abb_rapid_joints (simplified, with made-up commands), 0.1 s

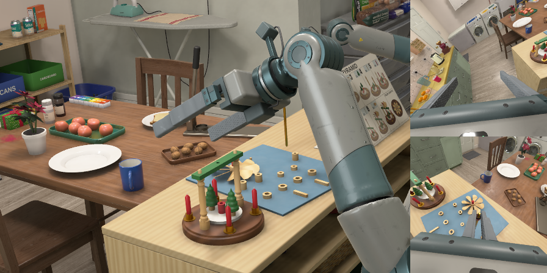R joints 47 63 -33 105 -105 67 4, 696 -398 243, 61 33 -72, 44 -90 -3, 14. L joints -9 74 64 129 -98 91 0, 460 553 491, 86 1 -52, -20 -91 -36, 128. Torso joints 747. Base. Camera -105 1473 876, 47 -81 -35, -88 -47 -9
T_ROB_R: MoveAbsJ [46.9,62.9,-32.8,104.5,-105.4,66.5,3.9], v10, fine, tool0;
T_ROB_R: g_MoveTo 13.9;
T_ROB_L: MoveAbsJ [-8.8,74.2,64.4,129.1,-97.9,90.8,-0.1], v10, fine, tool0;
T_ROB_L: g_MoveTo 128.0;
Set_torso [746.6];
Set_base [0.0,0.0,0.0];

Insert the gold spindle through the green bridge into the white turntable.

T_ROB_R: MoveAbsJ [52.5,57.7,-34.5,106.5,-104.6,71.4,3.7], v400, fine, tool0;
T_ROB_R: g_MoveTo 0.2;
T_ROB_L: MoveAbsJ [-8.8,74.2,64.5,129.0,-97.8,90.8,-0.1], v10, fine, tool0;
Set_base [0.0,0.2,0.0];
